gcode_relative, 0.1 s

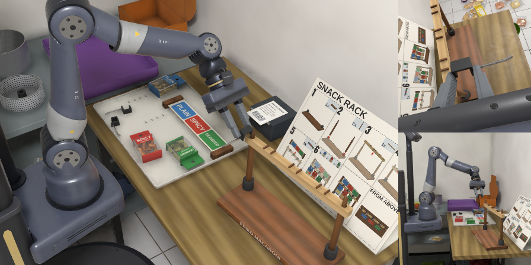R 397 -312 278, -4 -68 -73, -100 7 -1, 30. Base. Camera -328 -943 1121, 50 55 -67, 74 -68 0

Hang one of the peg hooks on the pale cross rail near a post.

G91 G1 X11.6 Y-11.9 Z-5.7 A-3.6 B0.6 C0.2 S24.7
